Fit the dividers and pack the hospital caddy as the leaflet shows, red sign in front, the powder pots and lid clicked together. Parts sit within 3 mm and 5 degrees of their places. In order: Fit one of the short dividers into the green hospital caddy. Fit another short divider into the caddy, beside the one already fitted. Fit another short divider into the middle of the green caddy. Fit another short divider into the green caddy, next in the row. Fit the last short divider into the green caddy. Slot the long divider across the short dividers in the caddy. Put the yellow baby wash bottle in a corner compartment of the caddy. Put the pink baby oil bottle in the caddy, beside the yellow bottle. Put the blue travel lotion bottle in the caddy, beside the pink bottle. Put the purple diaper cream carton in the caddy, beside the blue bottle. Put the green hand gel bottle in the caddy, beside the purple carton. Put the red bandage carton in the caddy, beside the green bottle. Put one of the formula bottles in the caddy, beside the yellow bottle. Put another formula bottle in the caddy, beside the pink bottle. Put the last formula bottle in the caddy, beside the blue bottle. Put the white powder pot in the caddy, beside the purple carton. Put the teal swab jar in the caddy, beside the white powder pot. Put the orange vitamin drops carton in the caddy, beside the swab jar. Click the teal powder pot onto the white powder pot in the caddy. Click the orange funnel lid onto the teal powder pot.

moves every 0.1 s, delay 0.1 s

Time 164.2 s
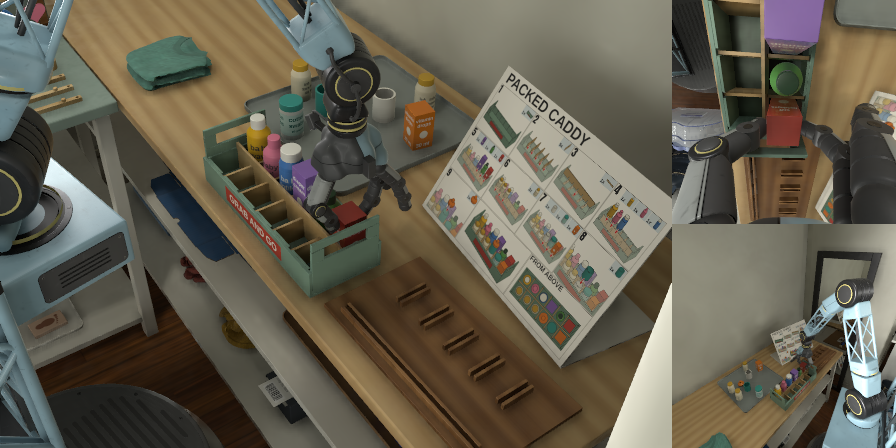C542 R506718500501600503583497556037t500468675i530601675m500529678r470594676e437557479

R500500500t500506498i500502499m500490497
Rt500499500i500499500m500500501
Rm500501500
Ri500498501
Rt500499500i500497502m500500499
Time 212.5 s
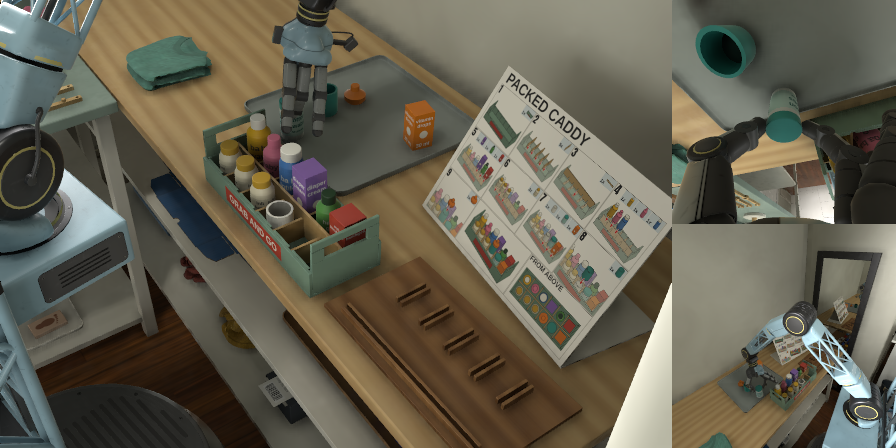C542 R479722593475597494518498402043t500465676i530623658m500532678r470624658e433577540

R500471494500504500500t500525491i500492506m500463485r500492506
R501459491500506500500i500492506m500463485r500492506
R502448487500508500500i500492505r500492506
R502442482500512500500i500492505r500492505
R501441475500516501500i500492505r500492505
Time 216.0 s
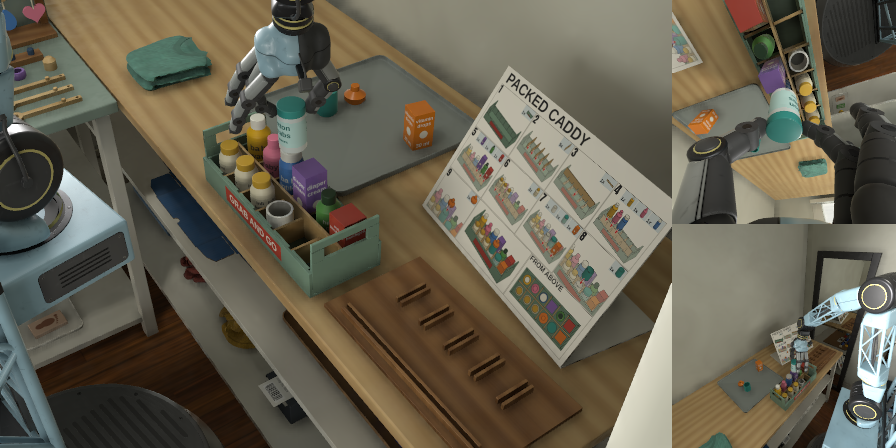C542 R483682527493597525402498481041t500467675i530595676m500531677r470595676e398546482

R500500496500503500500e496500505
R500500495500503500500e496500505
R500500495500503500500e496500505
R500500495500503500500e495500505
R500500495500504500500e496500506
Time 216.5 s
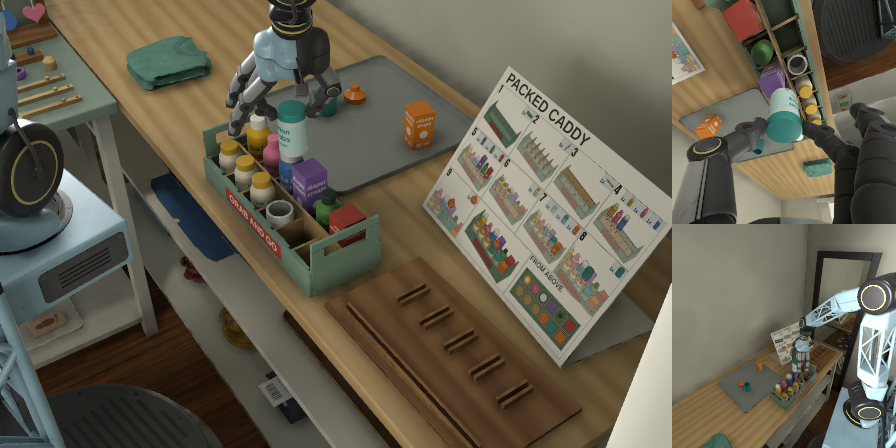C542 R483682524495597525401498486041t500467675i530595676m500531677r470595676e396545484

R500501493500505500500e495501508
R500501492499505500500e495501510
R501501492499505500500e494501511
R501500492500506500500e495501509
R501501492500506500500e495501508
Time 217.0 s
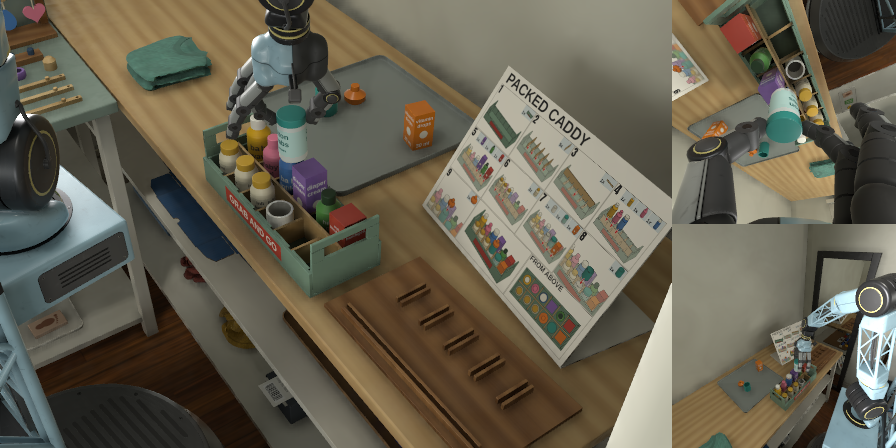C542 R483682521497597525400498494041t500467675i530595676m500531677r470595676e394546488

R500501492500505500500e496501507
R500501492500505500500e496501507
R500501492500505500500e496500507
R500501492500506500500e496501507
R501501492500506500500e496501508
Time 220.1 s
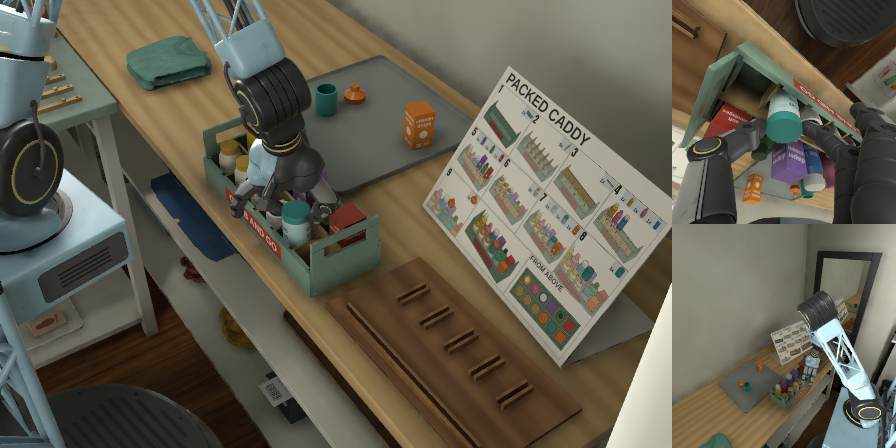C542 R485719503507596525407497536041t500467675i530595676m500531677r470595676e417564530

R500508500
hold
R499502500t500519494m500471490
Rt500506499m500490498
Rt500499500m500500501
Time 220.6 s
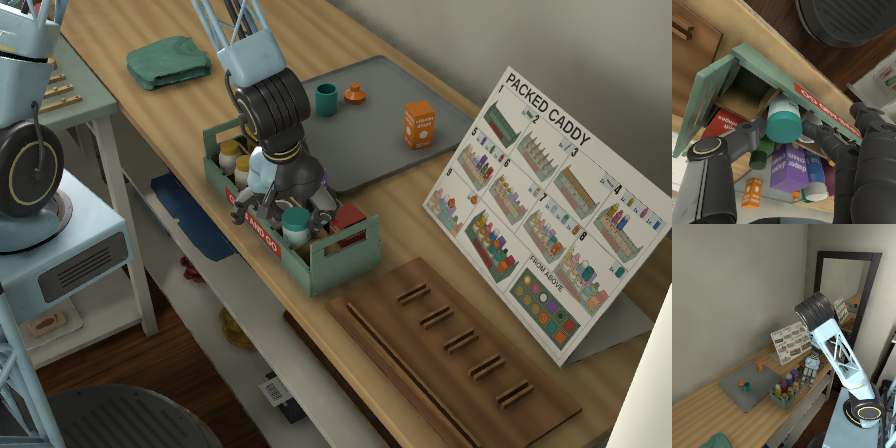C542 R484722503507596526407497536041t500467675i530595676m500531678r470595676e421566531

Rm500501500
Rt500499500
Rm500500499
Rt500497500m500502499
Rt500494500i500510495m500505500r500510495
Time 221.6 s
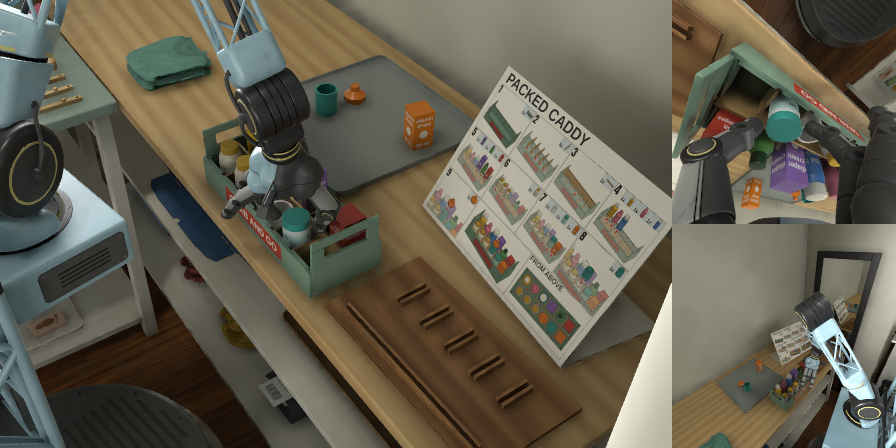C542 R485722503507596526407497536057t500459676i530615665m500539678r470615665e421566531

Rr500507494
Ri500504497
hold
hold
R500495500
R500488500t500498500m500502500
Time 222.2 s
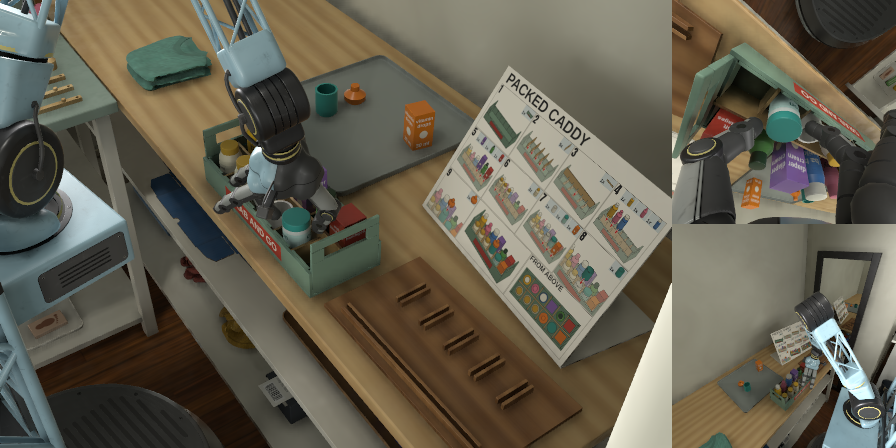C542 R485722503507596526407497536057t500459676i530625657m500539678r470624657e421566531

R502476502500499500500
R504466505499497500500e469485489
R506455508499494500500e462484487
R508449511499491500500
R512445517499486501500
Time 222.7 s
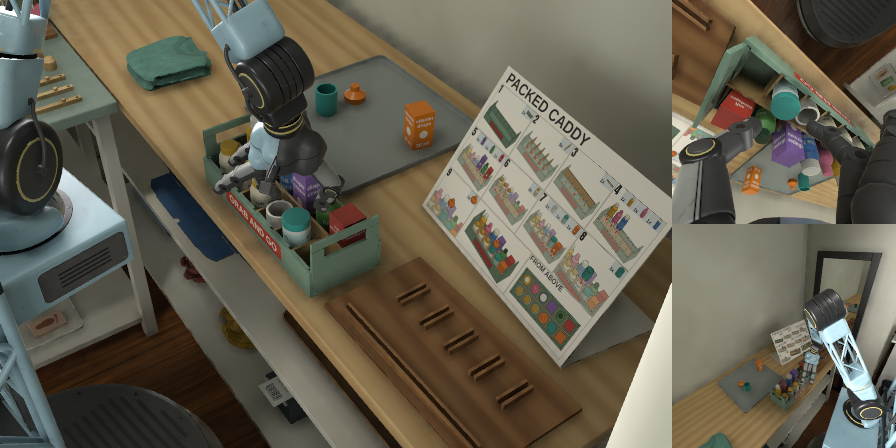C542 R486708505506597525405498532060t500457676i530625657m500541678r470624657e409559526

R518444523498481501500
R525454534497474501500
R532467543496466500500
R536483549495461500500
R537493551495460499500
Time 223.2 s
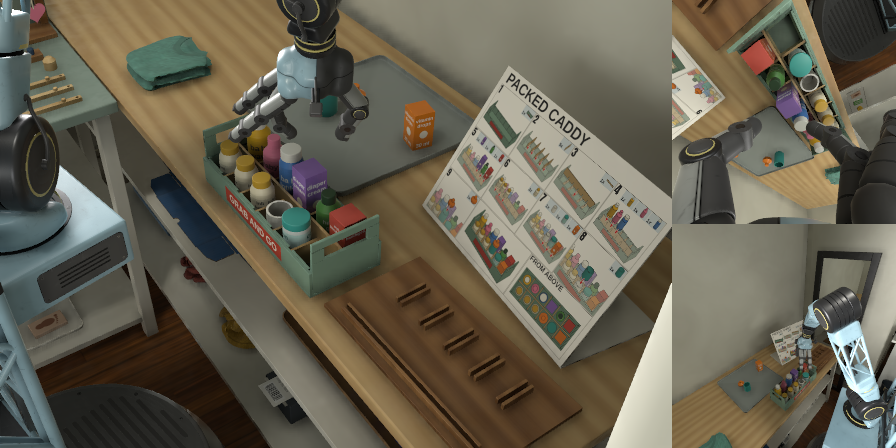C542 R495684518497598521400498495060t500457676i530625657m500541678r470624657e400557524

R535499551496460498500
R535500550497460497500
R535500550498460497500e525522525
R535499551498460496500
R535500551498460496500
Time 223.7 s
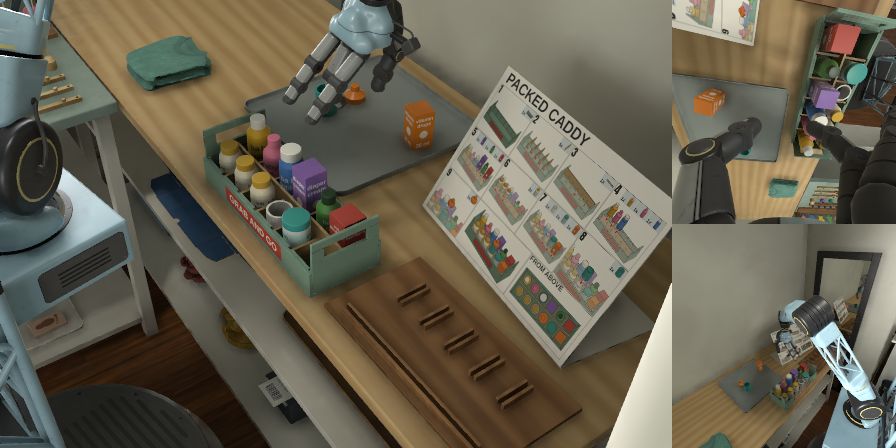C542 R513683543488599507428497431060t500457676i530625657m500541678r470624657e414567537

R534499550499460495500
R534500549499460495500
R534501550500461495500
R533511549501462495500
R531524545501464495500
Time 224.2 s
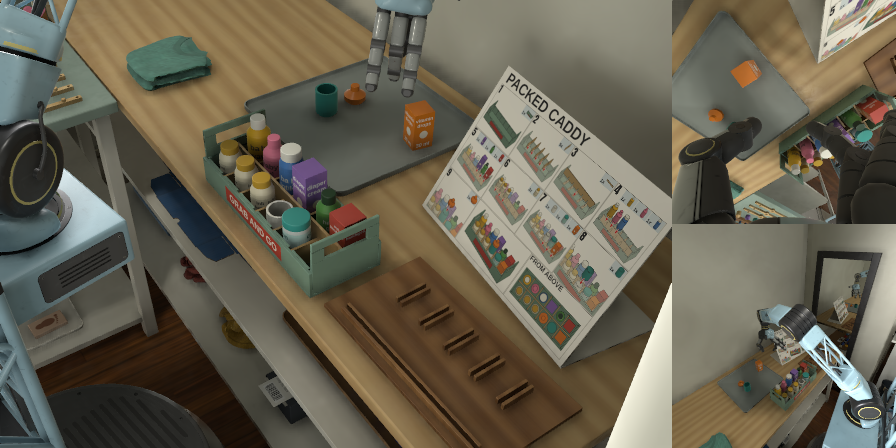C542 R530683567493600497489497401060t500457676i530625657m500541678r470624657e426578546

R524541536502471495500e521527517
R517552526502479496500
R511553516502487497500
R509545510501492498500
R505532505501495498500
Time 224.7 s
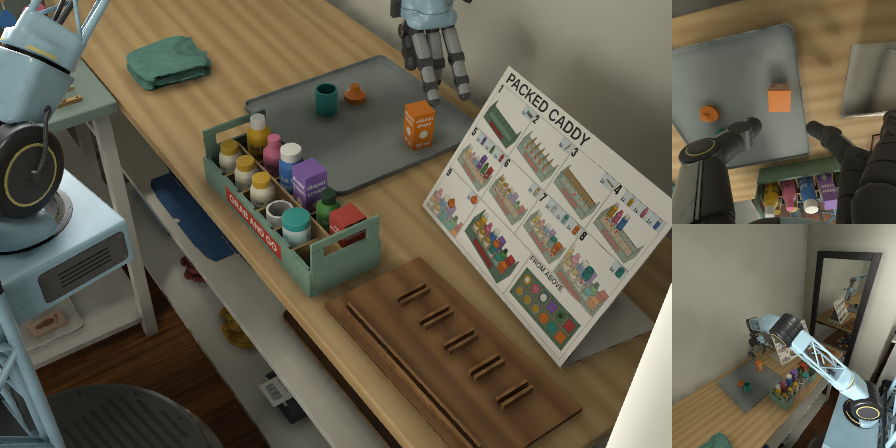C542 R541703584499600497535498406060t500457676i530625657m500541678r470624657e437592554

R502520503
R500509500
R500504500
hold
hold
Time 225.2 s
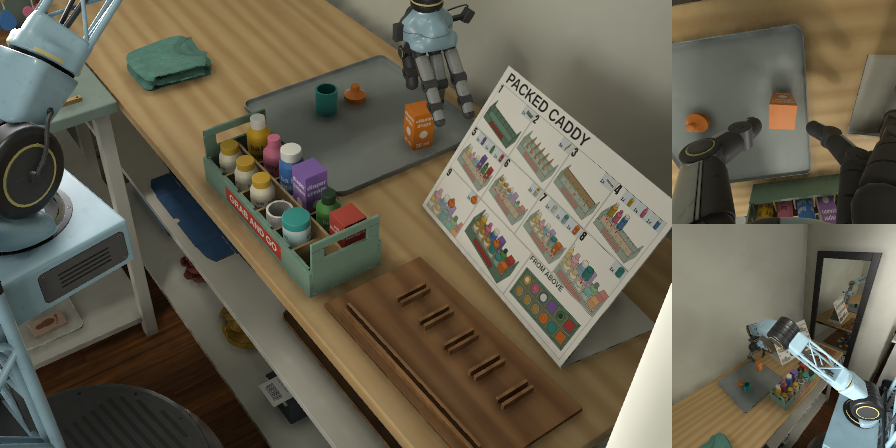C542 R543713585501600498539498408060t500457676i530625657m500541678r470624657e440596556

hold
R500504499
R499510500t500501500m500499500
R499516500500501500500t500505500m500495500
R499518500
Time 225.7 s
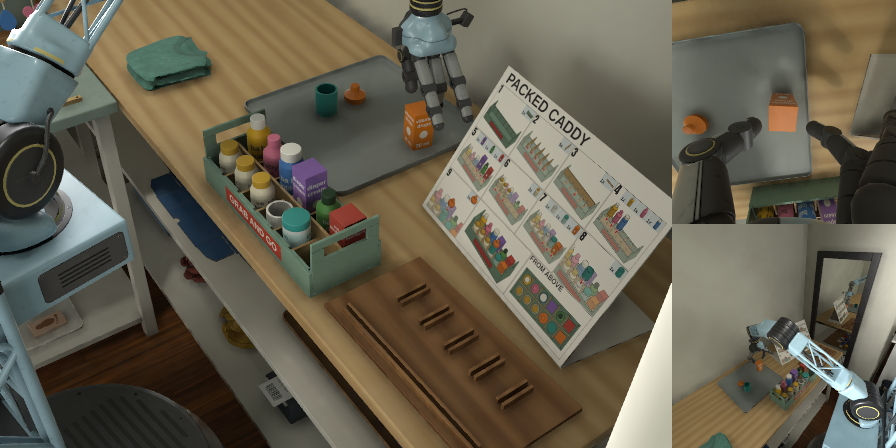C542 R542715585501600498539498408060t500458676i530625657m500541678r470624657e440597556

R500517499
R500513499t500505500m500496500
R500507500t500505500m500496500
Rm500496500
Rt500505500m500496500
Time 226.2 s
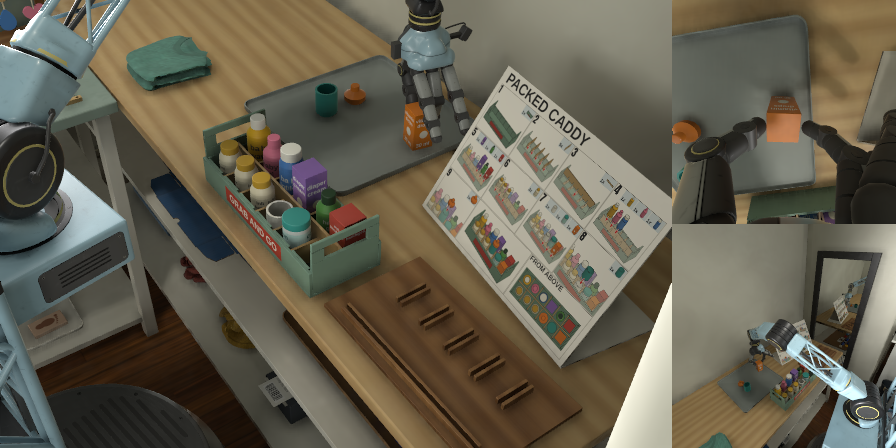C542 R542722585501600498538498408046t500464676i530625657m500534678r470624657e442600558

Rt500505500m500496500
Rt500499500m500496500
R500497500t500504499i500499501m500493498r500499501
R500492500t500513496i500493505m500479493r500494505
R500481500t500524492i500493506m500467487r500493506
R500469499t500525491i500492506m500465486r500492506
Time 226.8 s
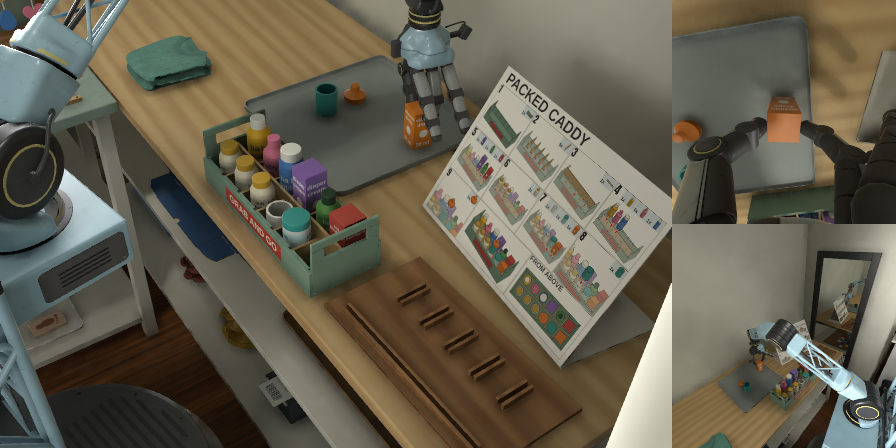C542 R542721585501600498538498408040t500467676i530623658m500530677r470623658e441599557

R500455500t500525491i500492506m500465486r500492506
R500444500i500492506r500492506e489481490
R500436500i500492505r500492505e488479488
R500433500t500524492i500492505r500492505e490480487
R498434496500502501500i500492505r500492505e489479485
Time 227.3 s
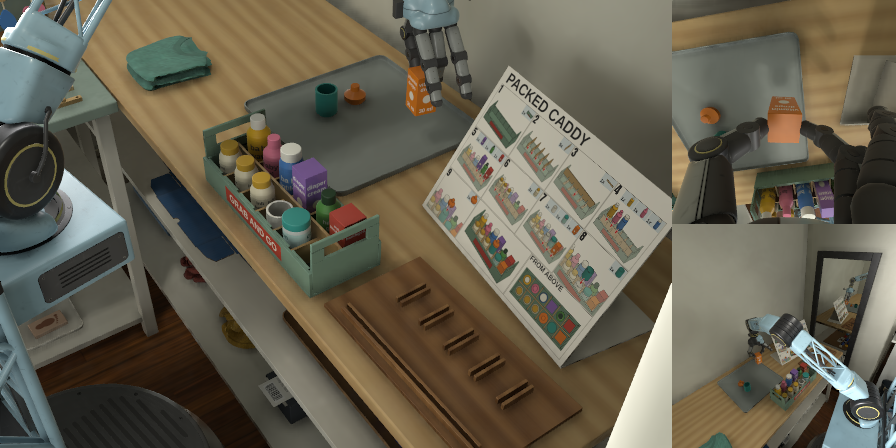C542 R542698585502600498538498408037t500469675i530611667m500529677r470611668e436590553

R494436488500505501500i500492505r500492505
R487445474500510501500i500492505m500464486r500492505
R479459459500517501500i500492504r500493503
R473476447500522501500
R470489442500524500500
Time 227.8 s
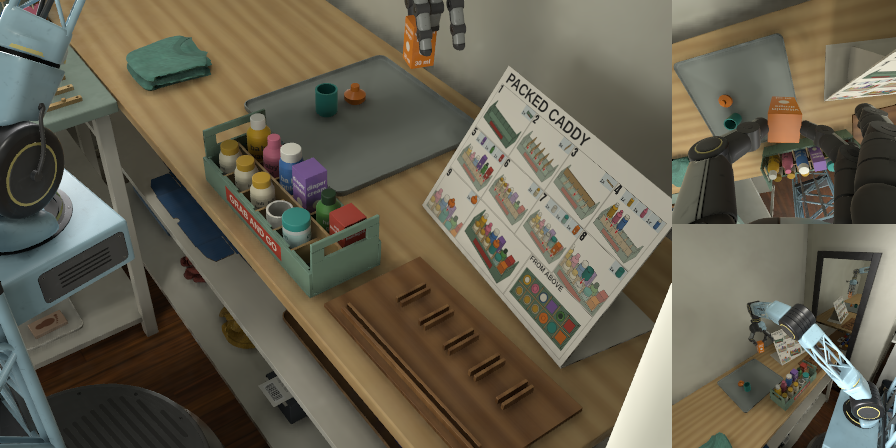C542 R537669576501600498525498403037t500469675i530599675m500530677r470599675e428577543

R469497440499524500500i500498501r500498501
R469500439499525501500e470477478
R469501439499525501500
R468501439499525501500
R468501440499525501500
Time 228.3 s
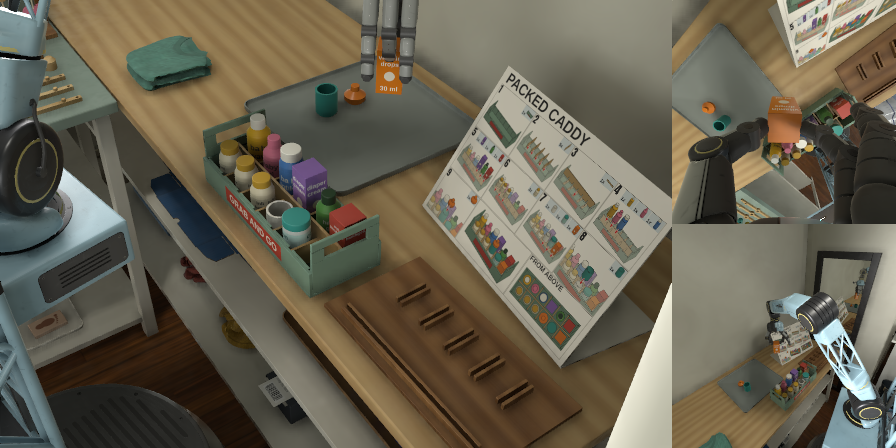C542 R522666547501600499483499401037t500469675i530595676m500530677r470595676e412562530

R468501439499525501500
R469501440499525501500
R469500439499525501500
R469503440499525501500e479486469
R469507440499525501500e480488471
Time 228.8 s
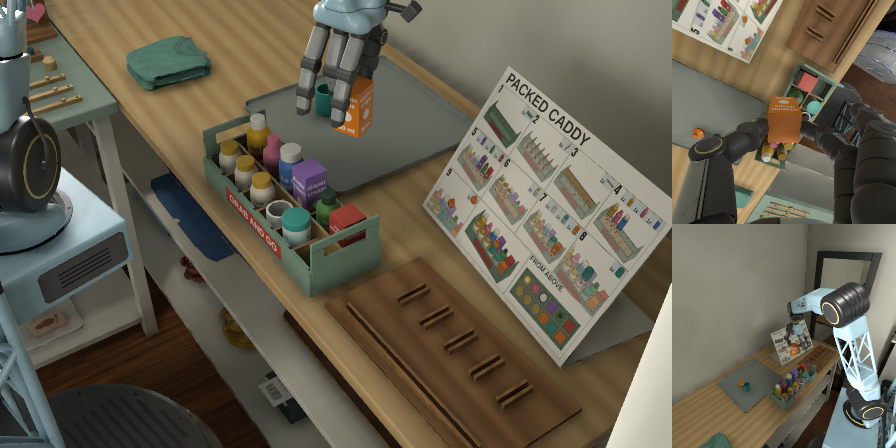C542 R506666516499600499443498418037t500469675i530595676m500530677r470595676e399552513

R472519447499523501500
R477536457499518501500
R485548471499512501500
R493549485498506500500
R498545495
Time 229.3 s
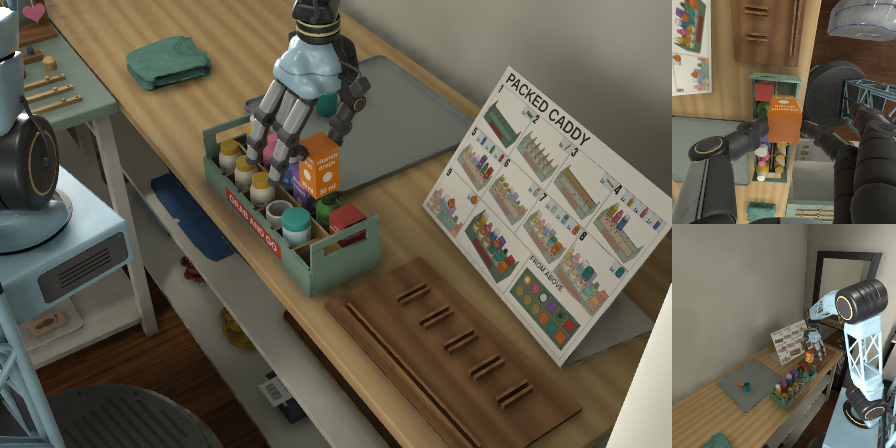C542 R494679493498600499419498442037t500469675i530595676m500530677r470595676e397550507

R499542499
R499541499
R500534499
R500523500
R500511501
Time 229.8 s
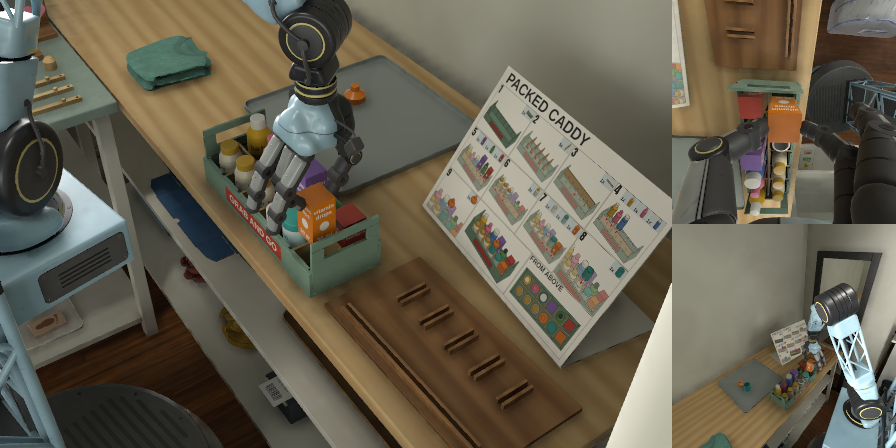C542 R493700491497600498418497443037t500469675i530595676m500530677r470595676e410556518

hold
R500501500
hold
hold
hold
R499503500499501500500
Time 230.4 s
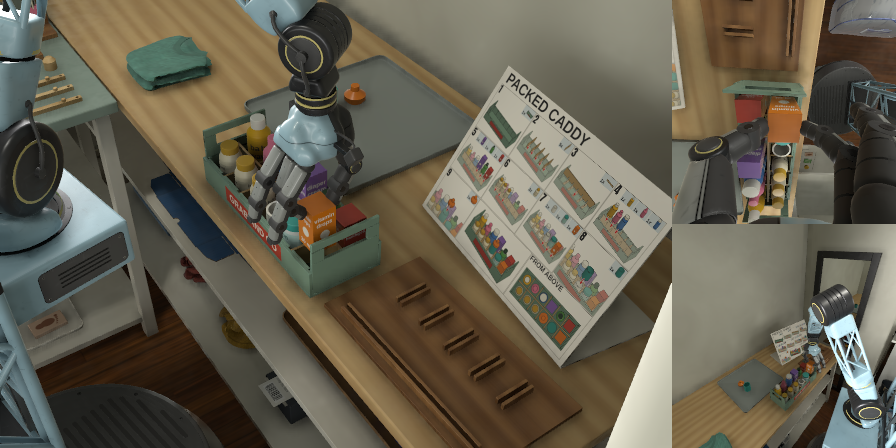C542 R493703491498600498418497443037t500469675i530595676m500530677r470595676e412557519

R499508500
R497516500500501499500
R496521498501500497500
R495525497503500495500
R495525497503500495500
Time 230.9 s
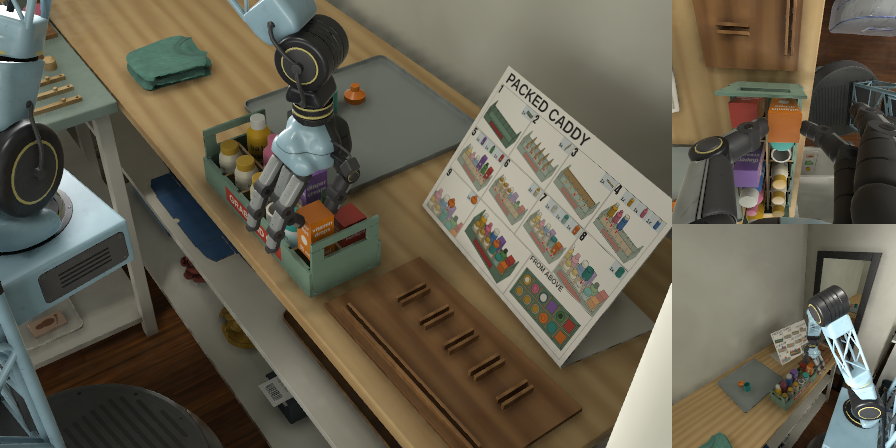C542 R492709491500600498417499444037t500469675i530595676m500530677r470595676e415559521

R496521497503500495500
R496515498502500496500
R497510498502500497500
R498507498501500498500
R499504499501500499500
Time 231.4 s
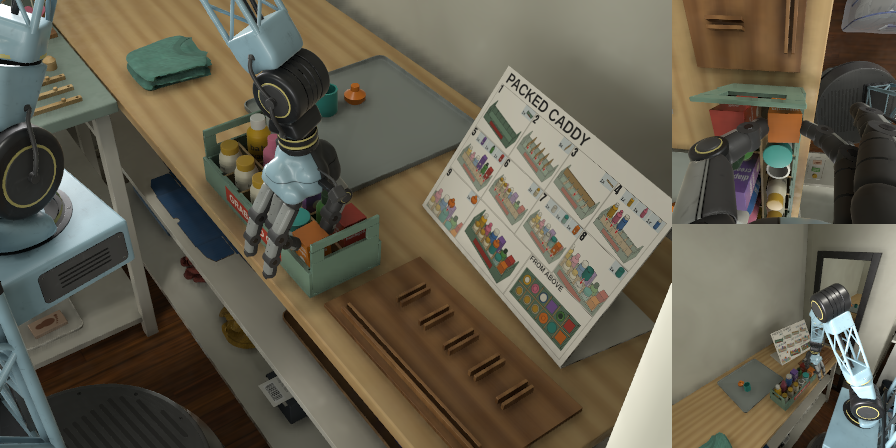C542 R491719490507600503417507444037t500469675i530595676m500530677r470595676e420558516

Rt500518494m500472490
R500500500t500506499m500490498
Rt500499500m500500501
Rm500501500
hold
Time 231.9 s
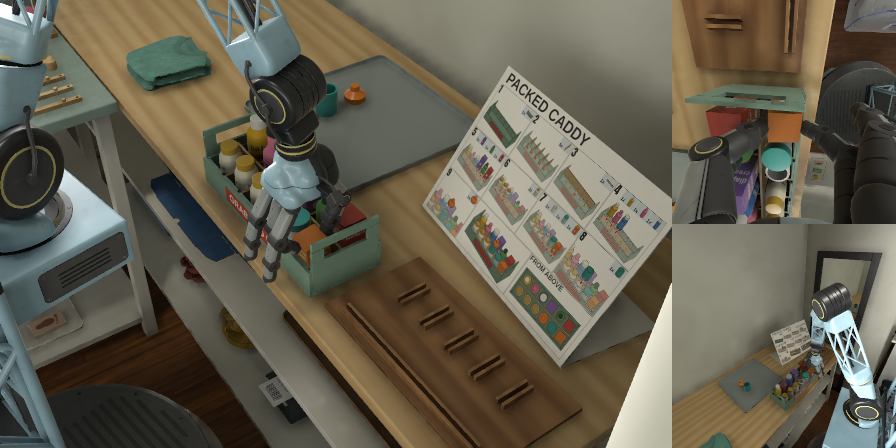C542 R491720490508600503417508444040t500468675i530595676m500531678r470595676e421558515

Rt500500499m500500499
Rt500498499m500501499
Rt500496499m500502499
Rt500496500
Rt500498500m500501500
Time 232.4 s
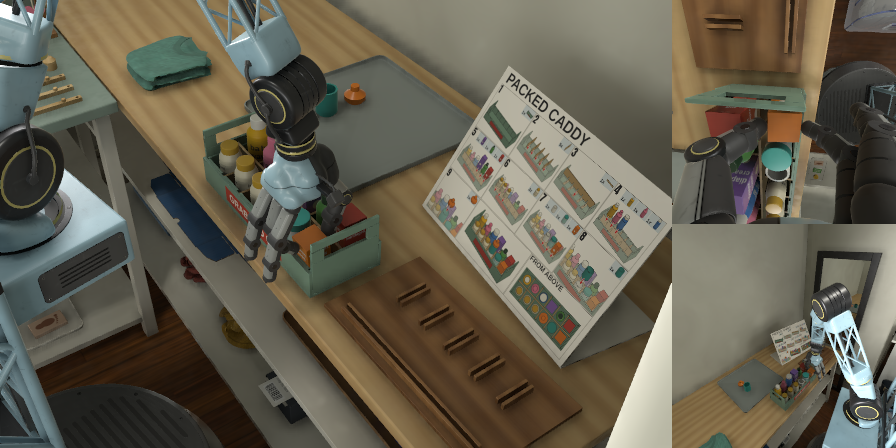C542 R491720490508600503417508444046t500464675i530595676m500534677r470595676e421558515

hold
R499500499
R498500499t500501500
R498499499
R499497499
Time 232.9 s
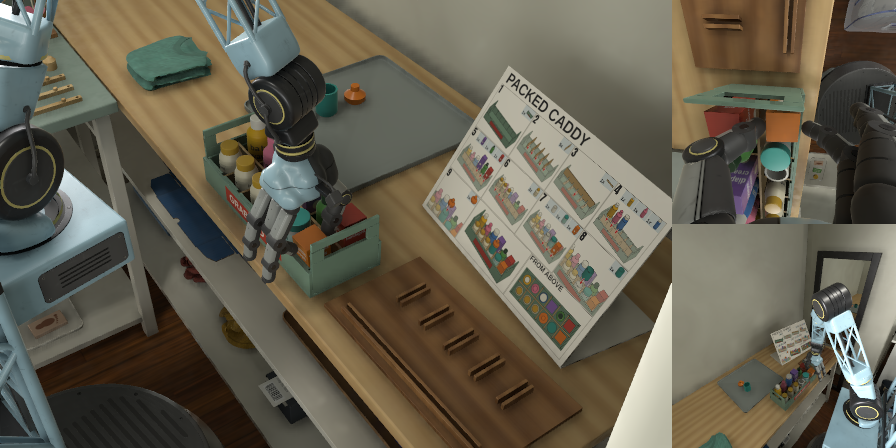C542 R490720490508600503417508444048t500463675i530595676m500535677r470595676e421558514

R499495499
R499494500
R500494500
R501494500
R501494500
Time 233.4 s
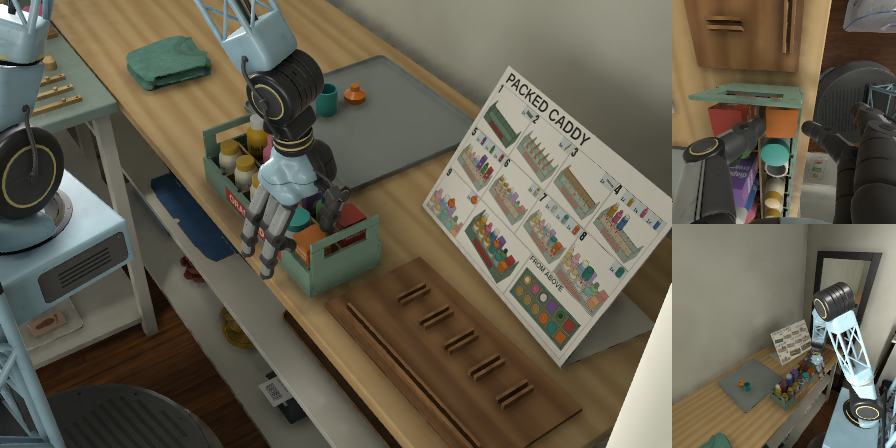C542 R490718490508600503417508444047t500464675i530595676m500535677r470595676e419557514

R500494500t500500501i500507497r500507497
Rt500499501i500517491m500501501r500517491
Rt500498501i500518489r500519489
Ri500515490r500516489
Ri500513490r500513490
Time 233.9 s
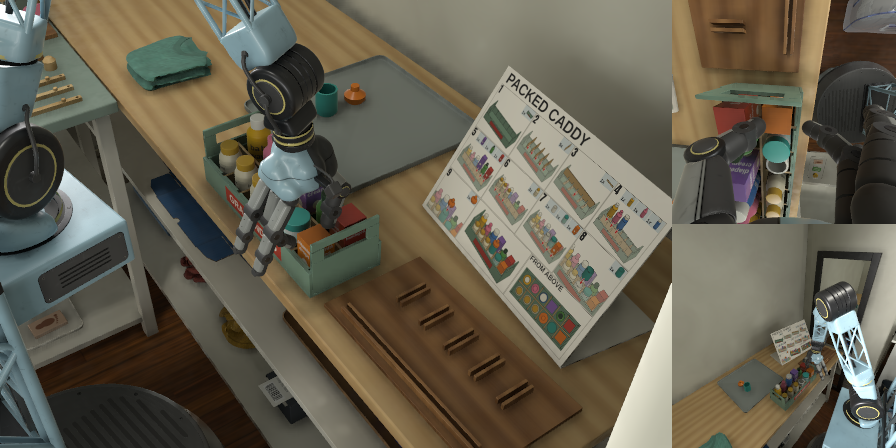C542 R490716490508600503417508444049t500463676i530611668m500536678r470611668e417556513

Ri500511491r500511492
R500498501i500508493r500508494
R500494503i500505496
R500488511500498500500t500496500m500504500r500501499
R501483521500495500500t500493500m500507500
